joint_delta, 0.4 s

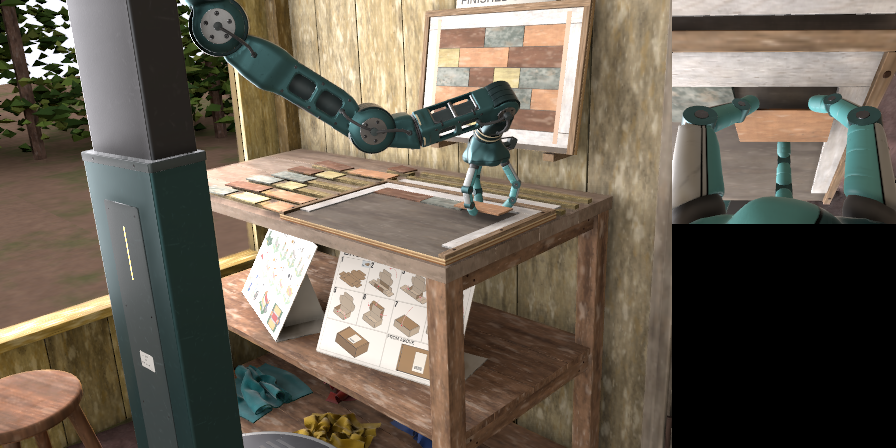R joints 40 46 58 42 -103 96, 528 -283 35, 0 1 -100, -58 -81 -1, 68, tips 0 -42 152, 36 21 152, -38 22 152. Torso joints 617. Base. Camera -708 -1062 452, 67 68 -29, 69 -72 -8

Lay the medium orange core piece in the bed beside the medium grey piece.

R500500486496512488485t500502499i497498499m504497499 B500500500
